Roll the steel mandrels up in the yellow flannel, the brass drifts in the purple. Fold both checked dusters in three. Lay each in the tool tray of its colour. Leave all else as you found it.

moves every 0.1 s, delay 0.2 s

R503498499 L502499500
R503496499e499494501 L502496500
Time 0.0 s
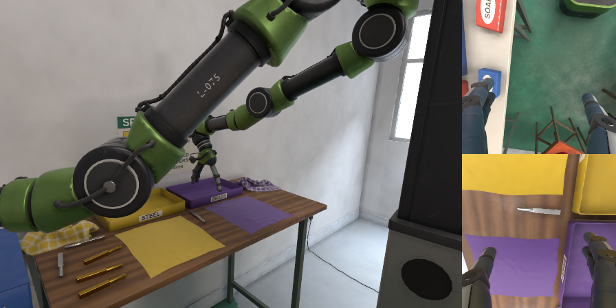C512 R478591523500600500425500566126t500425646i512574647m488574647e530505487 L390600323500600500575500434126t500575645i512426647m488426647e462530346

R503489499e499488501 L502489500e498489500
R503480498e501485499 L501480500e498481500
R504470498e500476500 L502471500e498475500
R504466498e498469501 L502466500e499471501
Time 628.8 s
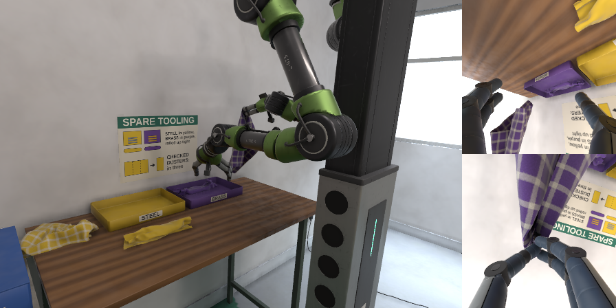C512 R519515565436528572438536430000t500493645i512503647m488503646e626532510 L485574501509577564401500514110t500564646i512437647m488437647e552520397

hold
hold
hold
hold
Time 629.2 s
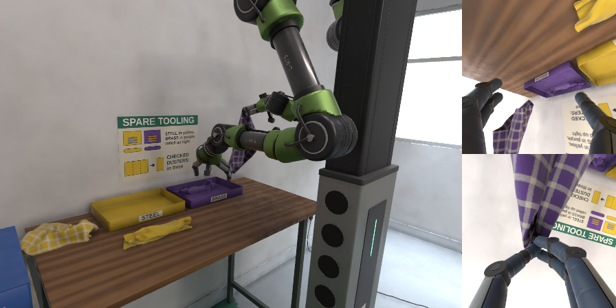C512 R519515565436528572438536430000t500493645i512503647m488503646e626532510 L486574501509577564401500514110t500564646i512437647m488437647e552520397

hold
hold
hold
hold
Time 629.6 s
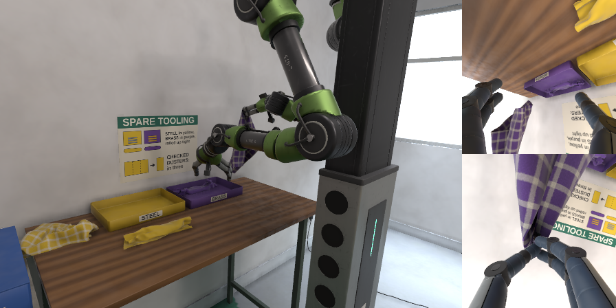C512 R519515565436528572438536430000t500493645i512503647m488503646e626532510 L485574501509577564401500514110t500564646i512437647m488437647e552520397

hold
hold
hold
hold
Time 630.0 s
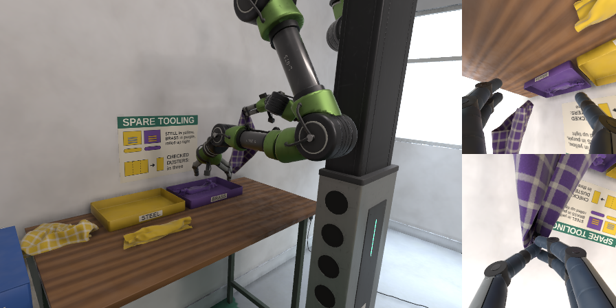C512 R519515565436528572438536430000t500493645i512503647m488503646e626532510 L485574501509577564401500514110t500564646i512437647m488437647e552520397

hold
hold
hold
hold
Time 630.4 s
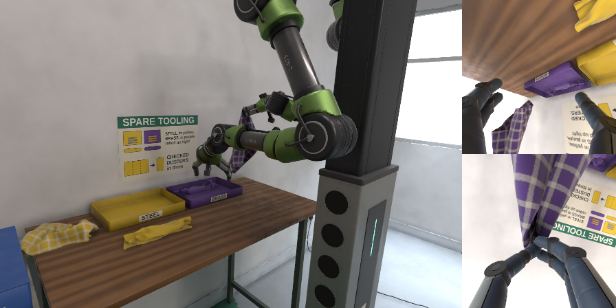C512 R519515565436528572438536430000t500493645i512503647m488503646e626532510 L485574501509577564401500514110t500564646i512437647m488437647e552520397

hold
hold
hold
hold
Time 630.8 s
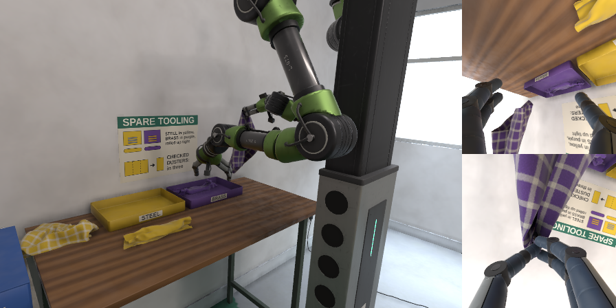C512 R519515565436528572438536430000t500493645i512503647m488503646e626532510 L485574501509577564401500514110t500564646i512437647m488437647e552520397

hold
hold
hold
L506500505504499500500t500493500i500507500m500507500
L513500511507498500500t500489500i500511500m500511500
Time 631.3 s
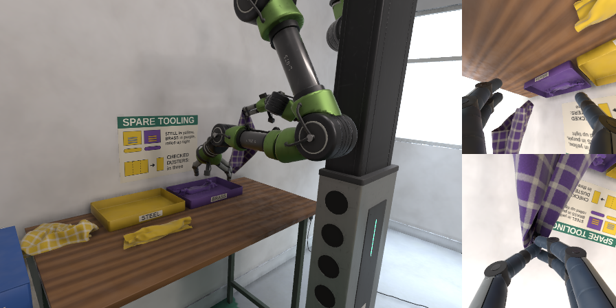C512 R519515565436528572438536430000t500493645i512503647m488503646e626532510 L485574501509577564401500514110t500564646i512437647m488437647e552520397

L521500518512498499500t500489500i500511500m500511500
L527500523515497499500t500489500i500511500m500511500
L531500526517497499500t500489500i500510500m500510500
L533499528518497499500t500497500i500503500m500503500
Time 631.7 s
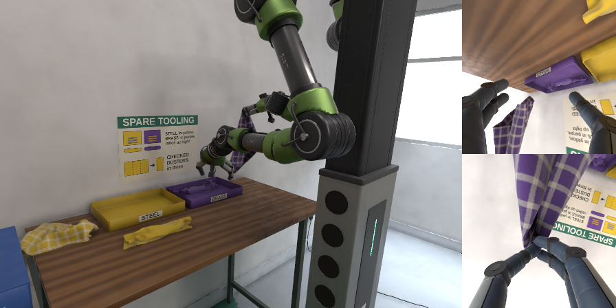C512 R519515565436528572438536430000t500493645i512503647m488503646e626532510 L491574505508570571401500512086t500552646i512450647m488449647e546519391

L534499530519497499500
L535499532521496499500t500498500i500502500m500502500
L537498535522496499500t500487498i500510499m500510499
L539497536523495499500t500500499i500500499m500500499
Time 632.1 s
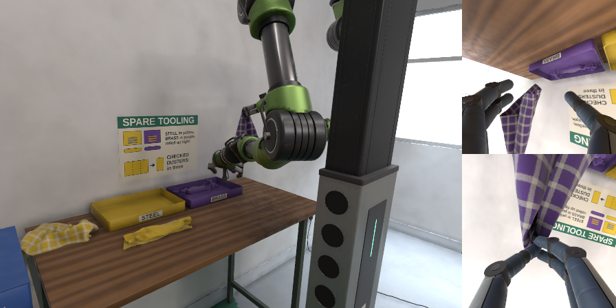C512 R519515565436528572438536430000t500493645i512503647m488503646e626532510 L503574516506553585400499507075t500546646i512455647m488455647e526519385

L539497535523496499500t500501500i500501500m500501500
L536497532521496499500t500503500i500498500m500498500
L532498527518497499500
L525498521514498499500
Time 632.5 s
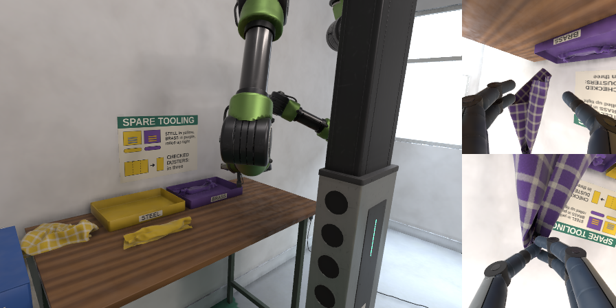C512 R519515565436528572438536430000t500493645i512503647m488503646e626532510 L513573525502534594400499503071t500545645i512457646m488457646e507525395

L518499514510498499500
L510499508
hold
hold
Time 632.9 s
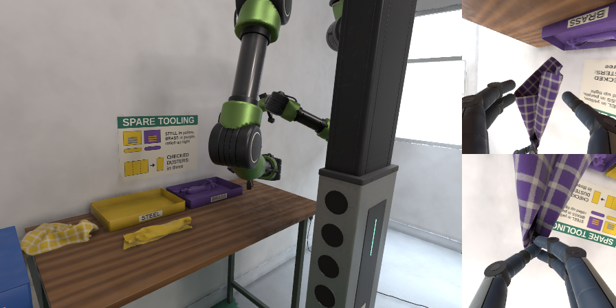C512 R519515565436528572438536430000t500493645i512503647m488503646e626532510 L520572531500521598400501500070t500544645i512457646m488457646e504528404

hold
hold
L501499501500501497500t500498500i500502500m500502500
L501499503500502492500t500494500i500505500m500505500
L500498506501503486500i500505500m500505500
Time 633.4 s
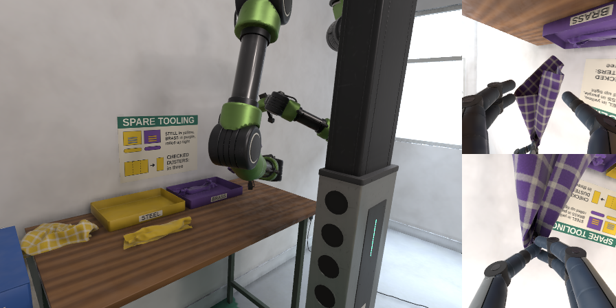C512 R519515565436528572438536430000t500493645i512503647m488503646e626532510 L520572532500521598400501500069t500543645i512457646m488457646e504528404

L500498508501504481500t500495500i500505500m500505500
L500497509502504478500t500496500i500505500m500505500
L501497510503504477500i500502500m500502500
L501496510504504477500t500491499i500507499m500507499
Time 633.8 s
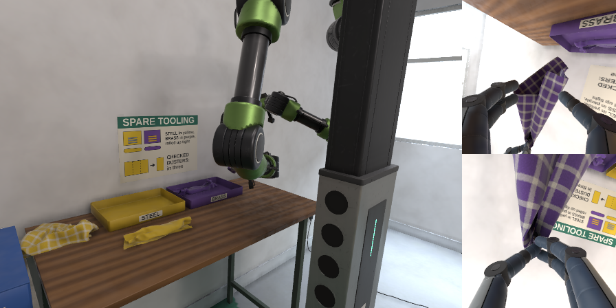C512 R519515565436528572438536430000t500493645i512503647m488503646e626532510 L520572534508519598402519504057t500537645i512463646m488463646e507528402

L501496511505504477500t500498500i500502500m500502500
L501496510505504477500t500493499i500506499m500506499
L501497510506504477500t500503501i500499501m500499501
L501497510507504477500
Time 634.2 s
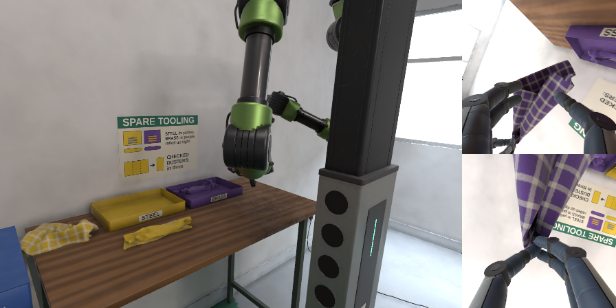C512 R519515565436528572438536430000t500493645i512503647m488503646e626532510 L521571538517511598412546510045t500530645i512468646m488468646e512528401

L501497511507505478500
L501497511508505478500t500502500i500499500m500499500
L501498511509505478500
L501498510509504478500
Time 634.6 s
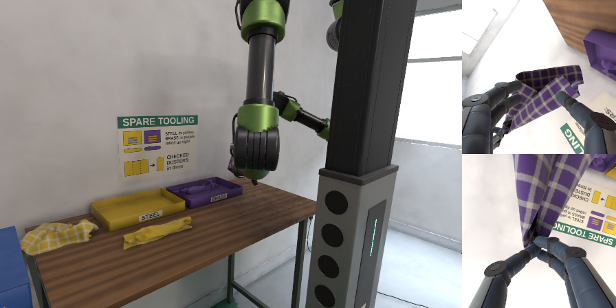C512 R519515565436528572438536430000t500493645i512503647m488503646e626532510 L521570541522500597424563517051t500534646i512466647m488466647e517529403

L501498510510505478500
L501497511510505478500
L501498511510505478500
L501498511510505478500
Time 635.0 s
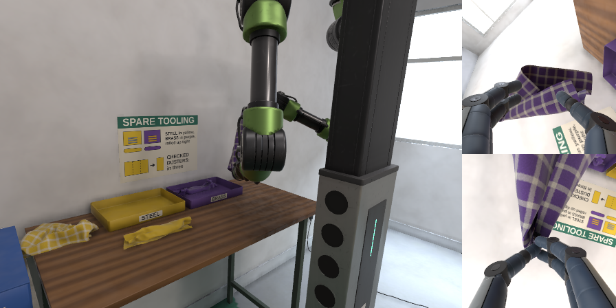C512 R519515565436528572438536430000t500493645i512503647m488503646e626532510 L521569545525482595446579529052t500535645i512466647m488466647e520530407

L502498510511505479500
L502499510512505479500
L502499510512505479500
L502498511513505479500
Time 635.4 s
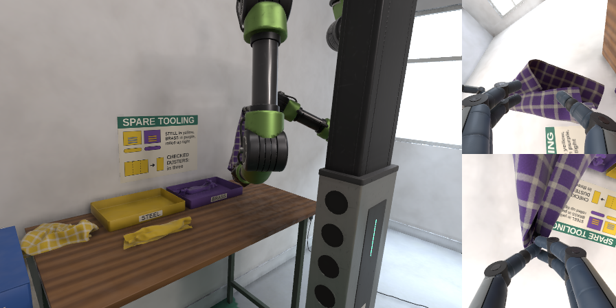C512 R519515565436528572438536430000t500493645i512503647m488503646e626532510 L522568548525468591465585540052t500535645i512466647m488466647e521532413

L502498511512505479500
L502498511513505480500
L503498511512505480500
L502498510511505482500
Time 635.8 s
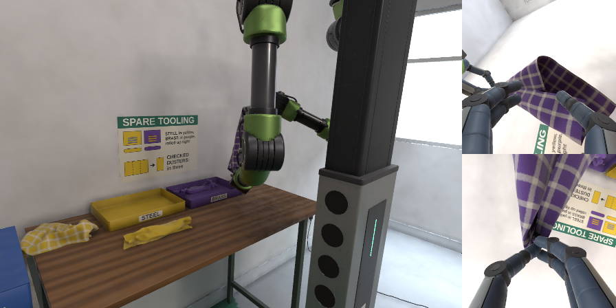C512 R519515565436528572438536430000t500493645i512503647m488503646e626532510 L522567551520451585487584552052t500535645i512466647m488466647e521534422

L502498509510504484500
L501498506508503488500
L501499504506502491500
L501499502
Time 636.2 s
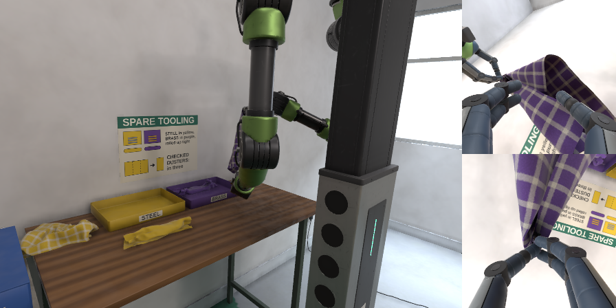C512 R519515565436528572438536430000t500493645i512503647m488503646e626532510 L522566554513438578505579562052t500535645i512466647m488466647e520535431

hold
L501499500
hold
hold
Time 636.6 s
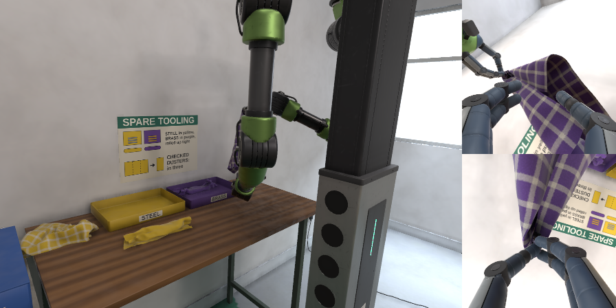C512 R519515565436528572438536430000t500493645i512503647m488503646e626532510 L523566555511436576509576564052t500535645i512466647m488466647e519535434

L501497502
L501495505
L502491510
L503489513
L503487515
L503486516
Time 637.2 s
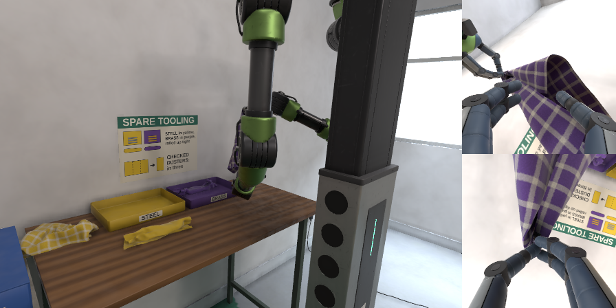C512 R519515565436528572438536430000t500493645i512503647m488503646e626532510 L523564557511436576509577564052t500535645i512466647m488466647e519535435

L503486517
L503486517
L503487515
L503488513
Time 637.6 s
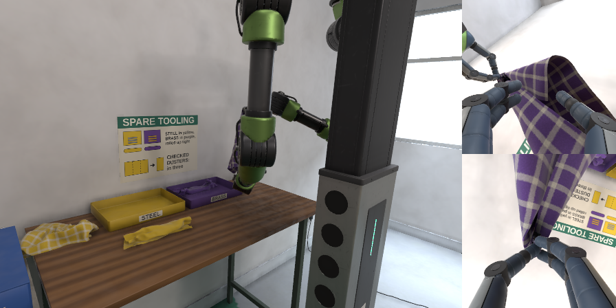C512 R519515565436528572438536430000t500493645i512503647m488503646e626532510 L524560563511436576509577564052t500535645i512466647m488466647e519535437

L502491509
L502493507
hold
hold
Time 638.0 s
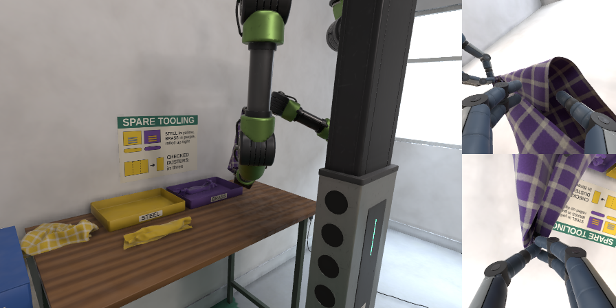C512 R519515565436528572438536430000t500493645i512503647m488503646e626532510 L525557567511436576509577564052t500535645i512466647m488466647e519535439

hold
hold
Lt500495500i500505500m500505500
hold
Lt500495500i500505500m500505500
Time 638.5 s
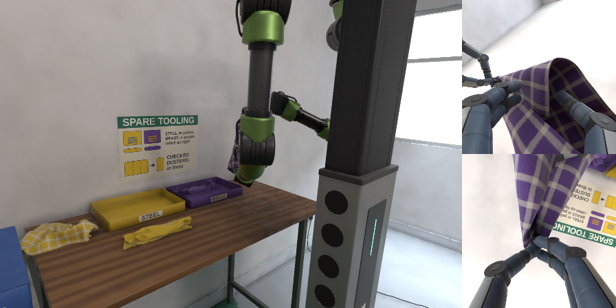C512 R519515565436528572438536430000t500493645i512503647m488503646e626532510 L525556568511436576509577564050t500534645i512467647m488467647e519535440

Lt500495500i500505500m500505500
Lt500495500i500505500m500505500
Lt500495500i500505500m500505500
Lt500495500i500505500m500505500
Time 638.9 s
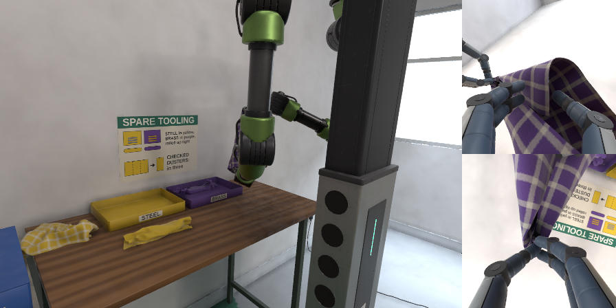C512 R519515565436528572438536430000t500493645i512503647m488503646e626532510 L525556568511436576509577564037t500527645i512473647m488473647e519535440

Lt500495500i500505500m500505500
Lt500495500i500505500m500505500
Lt500495500i500505500m500505500
Lt500495500i500505500m500505500
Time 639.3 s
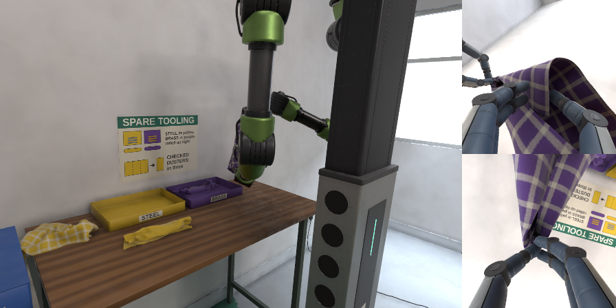C512 R519515565436528572438536430000t500493645i512503647m488503646e626532510 L525556568511436576509577564024t500521645i512480647m488480647e519535440

Lt500495500i500505500m500505500
Lt500495500i500505500m500505500
Lt500495500i500505500m500505500
Lt500495500i500505500m500505500
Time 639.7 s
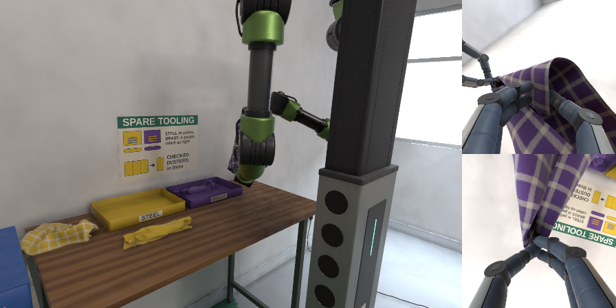C512 R519515565436528572438536430000t500493645i512503647m488503646e626532510 L525556568511436576509577564012t500515645i512486647m488485647e519535440

Lt500495500i500505500m500505500
Lt500495500i500506500m500506500
Lt500495500i500506500m500506500
Lt500495500i500506500m500506500
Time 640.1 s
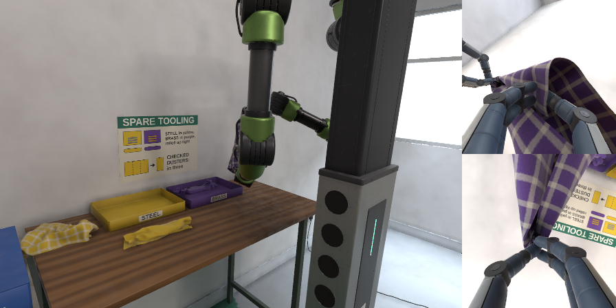C512 R519515565436528572438536430000t500493645i512503647m488503646e626532510 L525556568511436576509577564002t500509645i512491647m488490647e519535440

Lt500495500i500506500m500506500
Lt500494499i500507499m500507499
Lt500493497i500507497m500507497
Lt500483491i500515493m500515493
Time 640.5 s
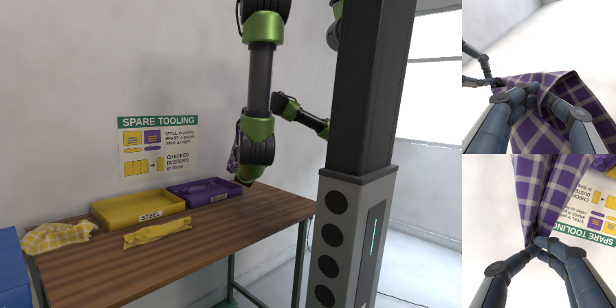C512 R519515565436528572438536430000t500493645i512503647m488503646e626532510 L525556568511436576509577564000t500507647i512494649m488494648e519535440

Lt500474484i500522488m500521488
Lt500473483i500524487m500523487
Lm500522488
hold
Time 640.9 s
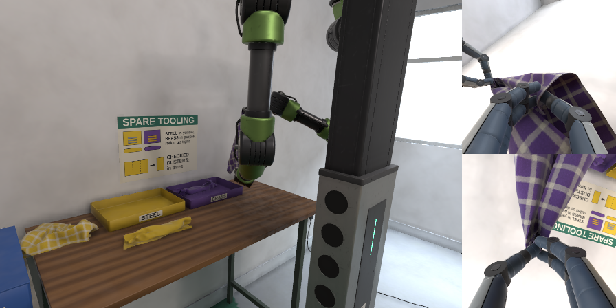C512 R519515565436528572438536430000t500493645i512503647m488503646e626532510 L525556568511436576509577564000t500505646i512494648m488496647e519535440

hold
hold
hold
hold
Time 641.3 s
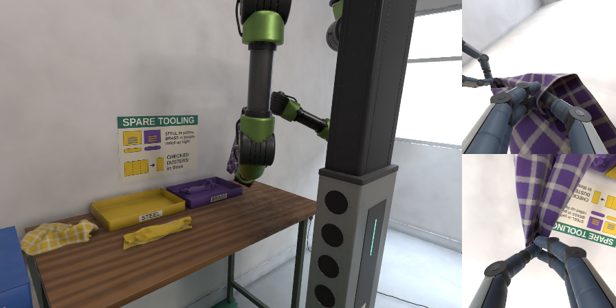C512 R519515565436528572438536430000t500493645i512503647m488503646e626532510 L525556568511436576509577564000t500505645i512494648m488496647e519535440

hold
hold
hold
hold
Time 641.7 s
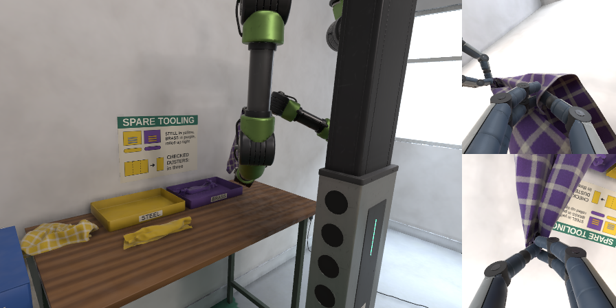C512 R519515565436528572438536430000t500493645i512503647m488503646e626532510 L525556568511436576509577564000t500505645i512494648m488496647e519535440

hold
hold
hold
hold
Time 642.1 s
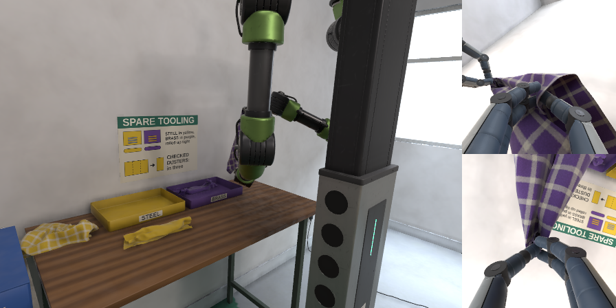C512 R519515565436528572438536430000t500493645i512503647m488503646e626532510 L525556568511436576509577564000t500505645i512494648m488496647e519535440

hold
hold
hold
hold
